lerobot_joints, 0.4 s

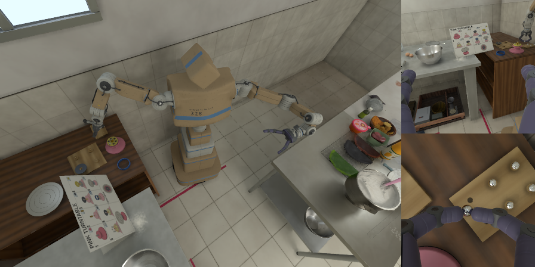R joints 36 125 -108 97 -21 -4 -89, -68 -763 58, -14 -40 -91, -94 34 0, 8, tips 0 -13 130, 0 11 131. L joints 84 59 -58 62 -84 68 114, 435 291 369, 8 -99 -7, -100 -7 -5, 126, tips 0 75 146, 0 -74 147. Torso joints 497. Base. Camera 786 -300 1235, -48 20 -85, 27 96 7
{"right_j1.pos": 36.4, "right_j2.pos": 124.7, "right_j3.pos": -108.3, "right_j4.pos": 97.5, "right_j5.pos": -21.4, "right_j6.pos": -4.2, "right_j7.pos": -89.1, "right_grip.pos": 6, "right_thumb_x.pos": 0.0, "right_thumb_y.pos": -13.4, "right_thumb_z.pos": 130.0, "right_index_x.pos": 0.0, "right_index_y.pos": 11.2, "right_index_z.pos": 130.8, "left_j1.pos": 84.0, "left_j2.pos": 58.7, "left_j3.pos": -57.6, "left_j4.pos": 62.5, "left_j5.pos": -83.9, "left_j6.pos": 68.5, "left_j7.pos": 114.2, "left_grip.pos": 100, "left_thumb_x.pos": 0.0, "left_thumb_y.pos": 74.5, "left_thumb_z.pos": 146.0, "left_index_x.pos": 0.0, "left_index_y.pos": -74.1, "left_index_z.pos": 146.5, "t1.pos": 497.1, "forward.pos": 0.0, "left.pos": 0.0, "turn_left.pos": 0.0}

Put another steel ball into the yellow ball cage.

{"right_j1.pos": 30.5, "right_j2.pos": 131.9, "right_j3.pos": -87.6, "right_j4.pos": 110.3, "right_j5.pos": -40.9, "right_j6.pos": -2.0, "right_j7.pos": -69.5, "right_grip.pos": 0, "right_thumb_x.pos": 0.0, "right_thumb_y.pos": -8.2, "right_thumb_z.pos": 126.9, "right_index_x.pos": 0.0, "right_index_y.pos": 1.6, "right_index_z.pos": 125.7, "left_j1.pos": 83.8, "left_j2.pos": 58.8, "left_j3.pos": -57.7, "left_j4.pos": 62.5, "left_j5.pos": -83.9, "left_j6.pos": 68.5, "left_j7.pos": 114.1, "left_grip.pos": 100, "left_thumb_x.pos": 0.0, "left_thumb_y.pos": 74.6, "left_thumb_z.pos": 146.0, "left_index_x.pos": 0.0, "left_index_y.pos": -74.1, "left_index_z.pos": 146.5, "t1.pos": 498.3, "forward.pos": 0.1, "left.pos": 0.2, "turn_left.pos": 0.0}
